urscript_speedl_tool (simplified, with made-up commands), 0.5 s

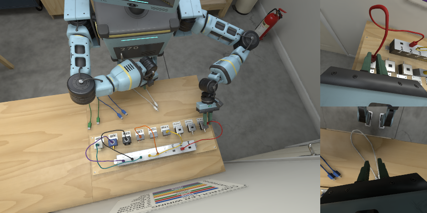R 0 912 449, -1 100 0, 84 1 54, 24. L 335 888 229, 14 64 -75, -98 -3 -21, 15. Base. Camera 1847, 8 94 33, 100 -9 0

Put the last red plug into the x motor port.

right: speedl(in_tool([0.000, 0.000, 0.000, 0.00, 0.00, 0.00]), a=5)
right: rq_move(200)
left: speedl(in_tool([-0.011, -0.001, 0.007, 0.01, 0.06, 0.05]), a=5)
left: rq_move(255)
set_base([0.000, 0.000, 0.000])
